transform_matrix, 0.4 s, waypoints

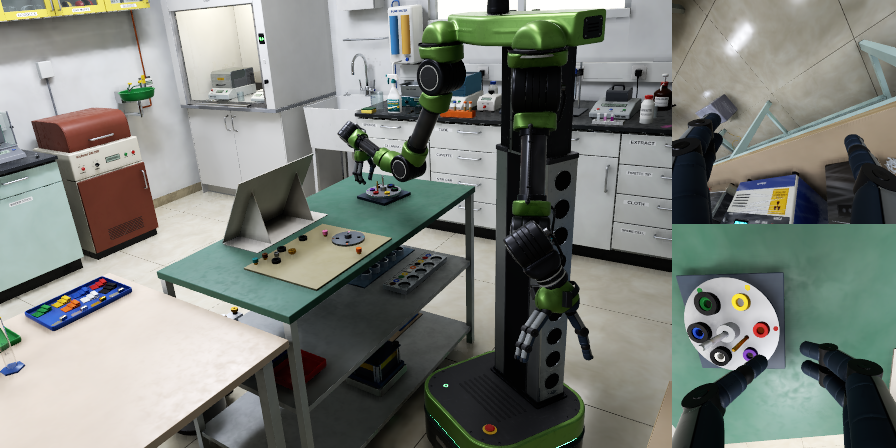R 140 -742 108, -4 -2 -100, 92 39 -5, 35, tips 0 -26 145, 12 25 146, -12 26 147. L 372 634 127, 25 28 -93, -95 23 -19, 126, tips 0 75 145, 12 -74 147, -12 -74 147. Base. Camera 1110 1389 848, -33 -87 -37, -92 39 -9
right matrix: -0.395 0.918 -0.039 0.140 0.919 0.394 -0.024 -0.742 -0.007 -0.045 -0.999 0.108; gripper: 0.035; thumb: 0.000 -0.026 0.145; index: 0.012 0.025 0.146; middle: -0.012 0.026 0.147
left matrix: -0.165 -0.954 0.252 0.372 -0.932 0.235 0.278 0.634 -0.324 -0.189 -0.927 0.127; gripper: 0.126; thumb: 0.000 0.075 0.145; index: 0.012 -0.074 0.147; middle: -0.012 -0.074 0.147
base: 0.000 0.000 0.000

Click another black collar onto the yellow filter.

right matrix: -0.541 0.841 -0.018 0.283 0.841 0.541 -0.010 -0.655 0.001 -0.021 -1.000 0.091
left matrix: -0.165 -0.953 0.253 0.372 -0.932 0.234 0.276 0.634 -0.322 -0.190 -0.927 0.127
